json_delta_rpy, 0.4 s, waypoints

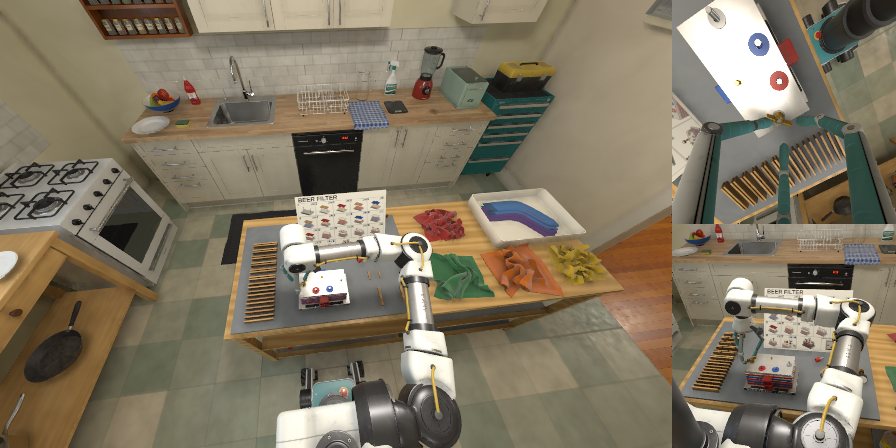R 461 98 147, -4 8 -100, -50 86 9, 44, tips 0 -26 199, 25 14 200, -25 15 200. Base. Camera 88 -12 1004, 60 -7 -80, -11 -99 0

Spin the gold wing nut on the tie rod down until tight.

{"arm": {"position": {"x": -43.7, "y": -3.5, "z": -0.7}, "rotation": {"roll": 0.0, "pitch": -0.1, "yaw": 16.5}, "grip": 0.27, "thumb": {"thumb_x": 0.0, "thumb_y": -4.5, "thumb_z": 0.9}, "index": {"index_x": 0.3, "index_y": 0.1, "index_z": 0.1}, "middle": {"middle_x": -0.3, "middle_y": -0.2, "middle_z": 0.2}}, "base": {"forward": 0.1, "left": -0.1, "turn_left": 0.0}}
